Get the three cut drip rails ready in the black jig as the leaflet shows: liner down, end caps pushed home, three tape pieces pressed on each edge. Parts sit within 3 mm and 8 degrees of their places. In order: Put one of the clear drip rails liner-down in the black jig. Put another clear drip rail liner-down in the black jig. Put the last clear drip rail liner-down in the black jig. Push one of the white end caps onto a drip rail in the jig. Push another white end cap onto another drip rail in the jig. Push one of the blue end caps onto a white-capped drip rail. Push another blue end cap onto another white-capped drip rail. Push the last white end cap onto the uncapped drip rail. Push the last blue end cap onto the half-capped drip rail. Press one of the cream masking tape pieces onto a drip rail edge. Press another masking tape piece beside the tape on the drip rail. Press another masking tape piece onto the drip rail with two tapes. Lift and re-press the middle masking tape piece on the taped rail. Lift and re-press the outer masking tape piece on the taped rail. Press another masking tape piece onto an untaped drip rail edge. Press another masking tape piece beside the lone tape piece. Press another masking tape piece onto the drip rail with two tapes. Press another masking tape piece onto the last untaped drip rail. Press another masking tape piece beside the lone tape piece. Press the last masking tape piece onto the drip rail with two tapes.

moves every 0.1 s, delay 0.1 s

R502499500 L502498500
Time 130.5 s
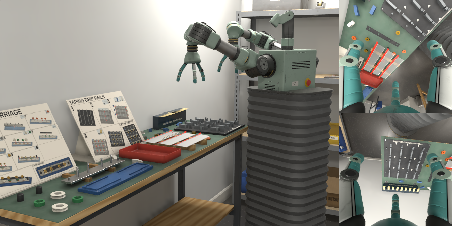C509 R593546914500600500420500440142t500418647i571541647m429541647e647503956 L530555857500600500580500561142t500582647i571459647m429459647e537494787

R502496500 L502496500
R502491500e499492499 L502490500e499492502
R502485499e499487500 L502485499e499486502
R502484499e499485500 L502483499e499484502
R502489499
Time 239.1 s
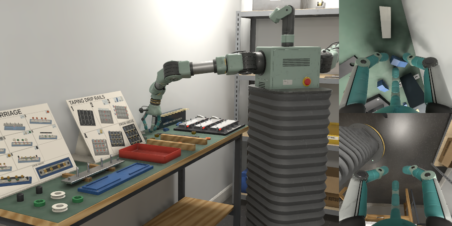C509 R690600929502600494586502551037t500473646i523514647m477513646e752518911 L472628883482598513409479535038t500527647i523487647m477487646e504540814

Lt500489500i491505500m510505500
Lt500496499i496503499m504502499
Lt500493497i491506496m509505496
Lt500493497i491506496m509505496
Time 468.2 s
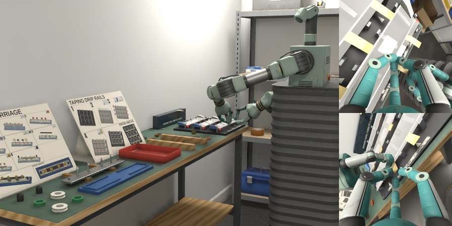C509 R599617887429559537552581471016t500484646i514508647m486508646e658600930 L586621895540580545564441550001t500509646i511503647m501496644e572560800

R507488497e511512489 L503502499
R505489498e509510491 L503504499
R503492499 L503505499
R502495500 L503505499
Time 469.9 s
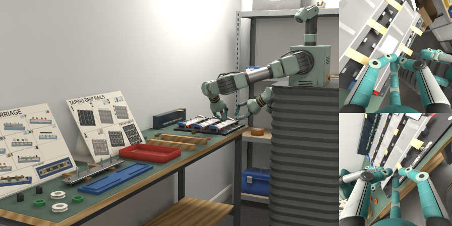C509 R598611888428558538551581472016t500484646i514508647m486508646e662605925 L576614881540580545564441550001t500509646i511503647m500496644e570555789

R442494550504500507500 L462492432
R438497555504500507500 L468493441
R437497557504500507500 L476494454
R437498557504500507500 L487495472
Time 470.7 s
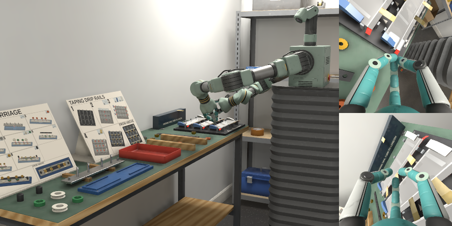C509 R558609922421543543538590479016t500484646i514508647m486508646e647572952 L562611855540580545564441549001t500509646i511503647m500496644e573549769

R439500554504500507500e481477494
R444501547503500506500
R451502539
R463503527
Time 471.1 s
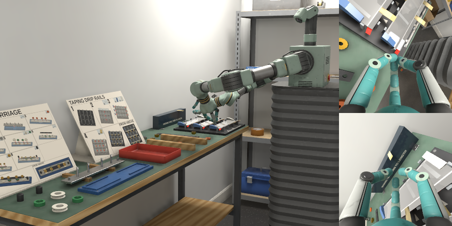C509 R538610940418535545531594483016t500484646i514508647m486508646e641563951 L562612855540580545564441550001t500509646i511503647m500496645e573549769

R474502518
R486502509
hold
hold
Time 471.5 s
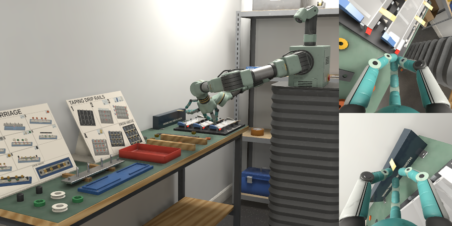C509 R529610946418535545530594483016t500484646i514508647m486508646e637561947 L561611855540580545564441550001t500509646i511503647m500496645e573549768

Lm500503499
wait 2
R498501502
R493503504
R489504507500499501500
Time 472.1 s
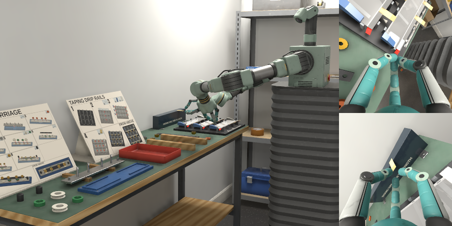C509 R528611946418535545530594483016t500484646i514508647m486508646e636562946 L562611855540580545564441550000t500509646i511503647m500496644e573549768

R486504507
R487503508
R490502506t500504500i496498500m503498500
R495500505i495497500
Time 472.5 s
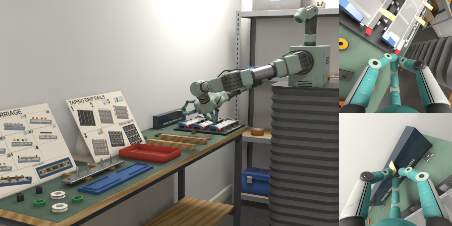C509 R523613948417534544530594483016t500484646i514508647m486508646e634562943 L561611855540580545564441550000t500509646i511503647m500496644e573549768

Rt500504500m504497500
Rt500504500i495497499m504497500
R501498500t500504500i495497499m504497500
Rt500505500i495497500m504498500
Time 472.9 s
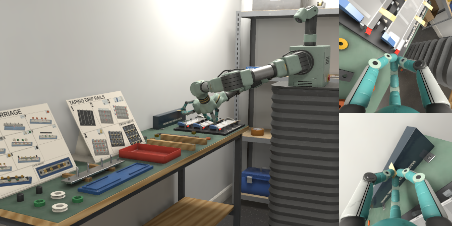C509 R522613949417534544530594483005t500489647i509505647m491505647e633562941 L562611855540580545564441550000t500509646i511503647m500496644e573549768

Rt500499500m504497500 L501498500
Rt500501499i498498499m503498499
Rt500505498i495497497m505497497
Rt500508497i493496495m507496495
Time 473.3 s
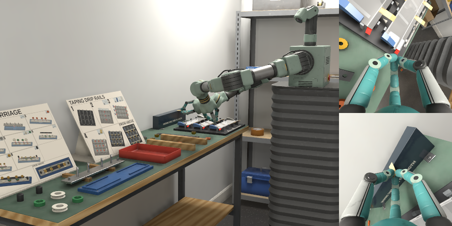C509 R522613949417534544530594483002t500489647i507504647m493504647e633562941 L562611854540580545564441550000t500509646i511503647m500496644e573549768

R502498500
R503496500
R503493499
R506487498
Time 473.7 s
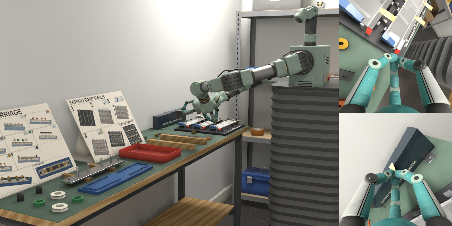C509 R522613949417534544530594483000t500491647i506503647m494504646e633562941 L561611855540580545564441550000t500509646i511503647m500496644e573549768

R510482495
R521481488
R531483480500500499500e511494519
R541490466499500497500e512500516
